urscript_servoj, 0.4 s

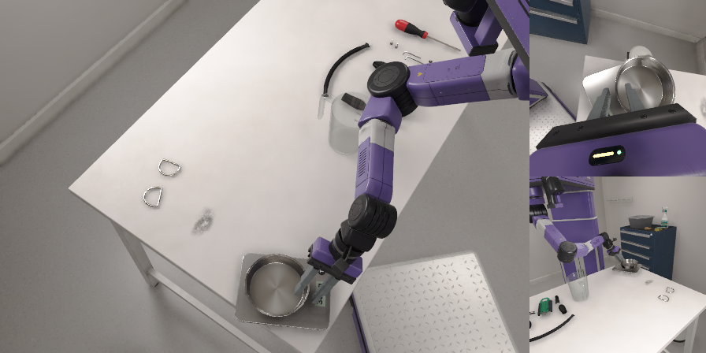R joints -48 56 -99 110 -148 70 8, 118 535 65, -25 49 -83, 47 82 34, 33. Torso joints 496. Camera -210 708 1187, 50 -10 -86, -18 -98 1
servoj([-0.8422, 0.9796, -1.7211, 1.9258, -2.5851, 1.2229, 0.1393])
rq_move(177)
set_torso([0.496])

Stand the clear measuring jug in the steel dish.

servoj([-0.7004, 1.0202, -1.6748, 2.1000, -2.5224, 1.3264, 0.1887])
